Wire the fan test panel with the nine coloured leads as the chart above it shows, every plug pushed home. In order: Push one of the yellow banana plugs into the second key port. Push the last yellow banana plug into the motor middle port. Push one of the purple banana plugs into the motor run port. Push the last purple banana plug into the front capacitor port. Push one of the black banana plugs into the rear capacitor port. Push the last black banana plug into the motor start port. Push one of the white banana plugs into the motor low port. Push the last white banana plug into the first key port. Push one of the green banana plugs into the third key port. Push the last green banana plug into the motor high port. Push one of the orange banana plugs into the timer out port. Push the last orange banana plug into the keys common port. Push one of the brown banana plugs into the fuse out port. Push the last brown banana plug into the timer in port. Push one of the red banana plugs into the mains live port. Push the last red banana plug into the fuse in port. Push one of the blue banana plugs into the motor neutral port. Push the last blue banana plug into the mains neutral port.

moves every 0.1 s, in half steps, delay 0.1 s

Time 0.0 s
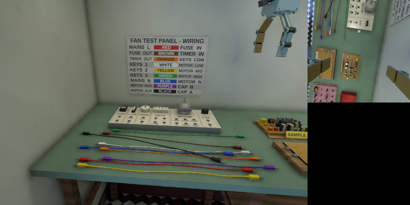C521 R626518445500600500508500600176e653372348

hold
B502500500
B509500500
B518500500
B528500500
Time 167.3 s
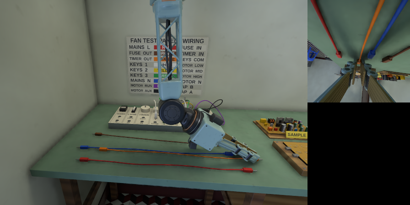C521 R587599375587550495506500600011e511439384

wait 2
R500484500
R497464499501502502500
R489446500505512511500
R481438502510522518500
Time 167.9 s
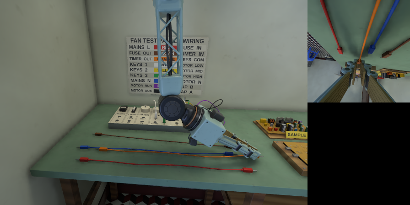C521 R586595375586551494507499600011e512436383

R475438502511530521500
R470440502512532523500
R467446503513532525500
R465450504513530525500
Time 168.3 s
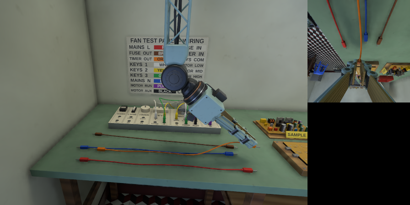C521 R581582376575564484526493596011e521413377

R461456510514528527500
R458460514514528527500
R456466519514530529500
R451472523516528528500
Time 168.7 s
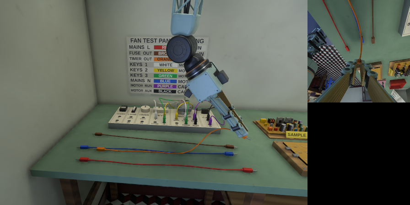C521 R573573377559578479546489588011e532394370

R449478528514528529500
R447484529514528529500
R449488533514528529500
R447490534517528530500
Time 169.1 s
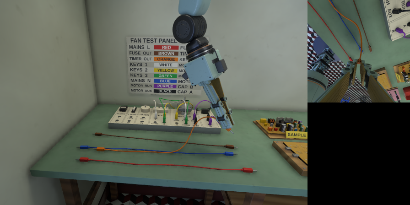C521 R562569383539589479564490577011e541383363

R446492536517526530500
R444492537517526530500
R441492541519528529500
R438492542521528528500
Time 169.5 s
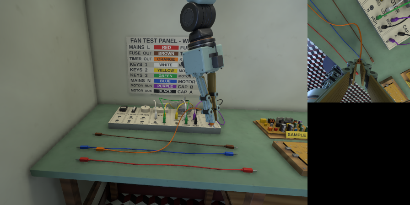C521 R551567390519597484578495562011e548377360

R437492545520528526500
R435492546522528525500
R432490549524528525500
R428488551525528522500
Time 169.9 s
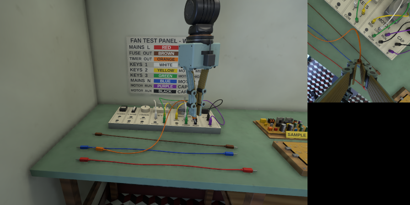C521 R537565399501600496589501545011e550373357

R424488552526526519500
R419488554527526517500
R421488554527524512500
R422488556526522510500
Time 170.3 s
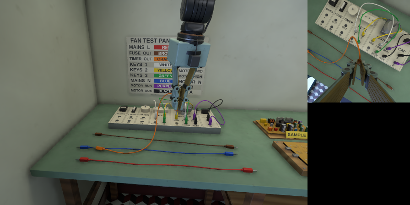C521 R522563409490598514596505528011e546371354

R424488552525520507500
R430486550521518504500
R435482546520516502500
R437486545517516499500
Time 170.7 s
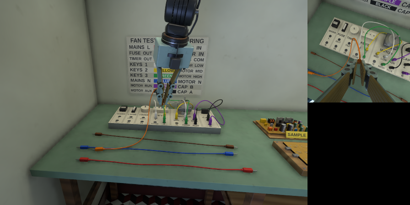C521 R508561419489595531598506516011e537373351

R422490557521518498500
R412506564523522497500
R417536566521524493500
R437562560519522494500
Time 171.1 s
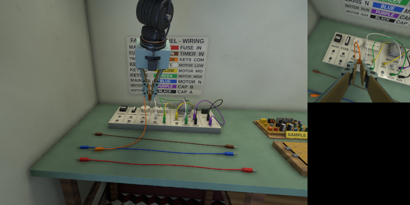C521 R492562429496590543600503503011e524377350

R464586548513516494500
R484588533509508496500
R495570519506504499500
R498548512
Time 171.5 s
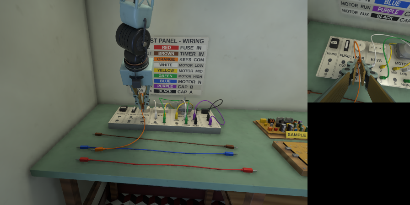C521 R486578438505587549600499492011e508394357

R502522504
hold
hold
hold
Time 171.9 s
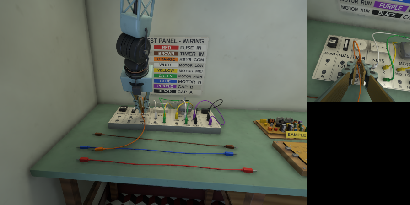C521 R486582439504586550600500492011e507400360

R498504501
R491508499
R485514500
R487512501
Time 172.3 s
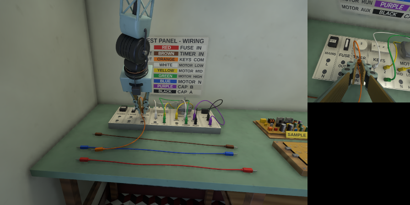C521 R485583439504587550600500492011e506400360

hold
R506494499
R514490498
R514492498
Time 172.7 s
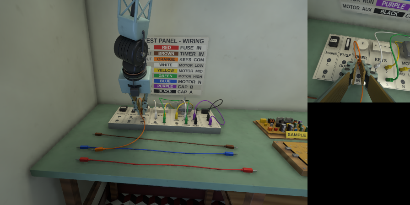C521 R484584439504586550600500492011e505401360

R506496499498500501500
R501502502
hold
R502500499
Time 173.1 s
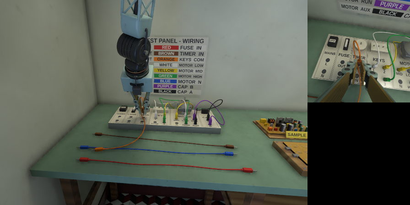C521 R486583439504587549600500492011e507400360

R504504494
R507506491
R506508493
R503506497
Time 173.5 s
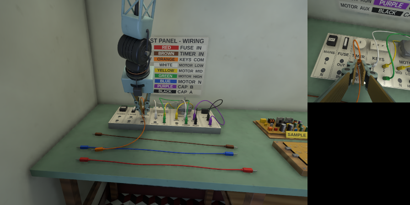C521 R487584438504587550600500492011e507400361

R497504499
R492500501
R481500502
R473500503
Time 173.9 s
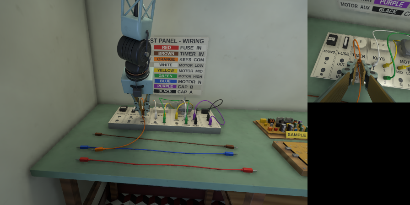C521 R486585438504587550600500492011e506401361

R467500503
R464498502
R473498503
hold
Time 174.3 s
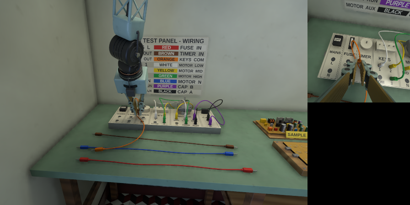C521 R479584438504587549600500492011e503402359

R512496503
R528492503
R534492503
R529494503
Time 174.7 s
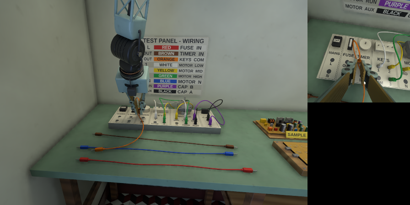C521 R482584439504587550600500492011e504402359

R522498501
R513500499
R506502499
hold
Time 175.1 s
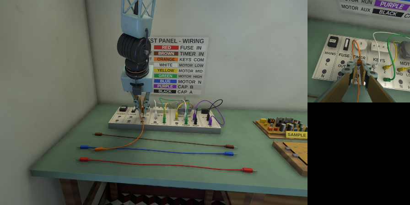C521 R486583439503587550600500492011e507400360

R500500500
hold
hold
R500504500
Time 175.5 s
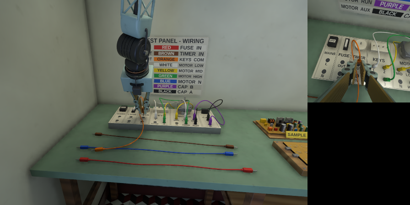C521 R486583439504587550600500492011e507400360

R500508500
R500512500
R500514500
R500514500
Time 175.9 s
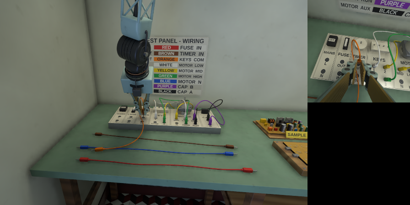C521 R486585439504587549600500492011e506401361

R500514500
hold
hold
hold
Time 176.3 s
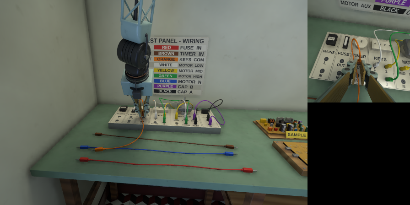C521 R486587439504587550600500492011e506403362

hold
R501508502
R501514502
R501520502
R502524504
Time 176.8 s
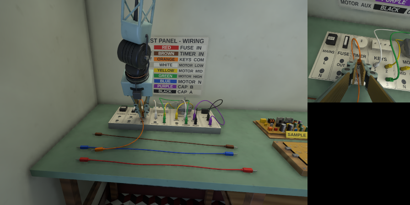C521 R486588439504587549600500492011e505404362

R502526506
R501522506
R502522506
hold
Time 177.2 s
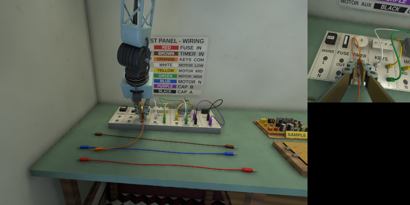C521 R486589439504586551600500492011e504406363

hold
R502520506
R502514504
R502506504
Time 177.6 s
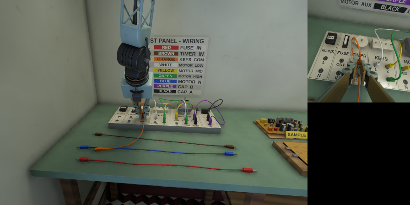C521 R486589439504586551600500492011e504406363

R501500502
R503498501
hold
hold
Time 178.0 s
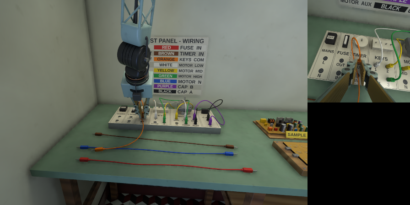C521 R486589439504587550600500492011e505405363

R501498502499500498510
R500498500500500500509
hold
R502498499
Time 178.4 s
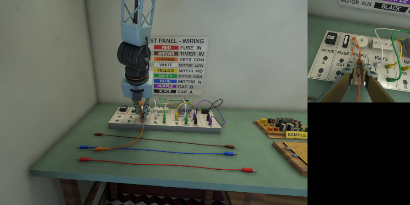C521 R486589439504587550600500493014e505405363

hold
hold
R498492496
R499478487
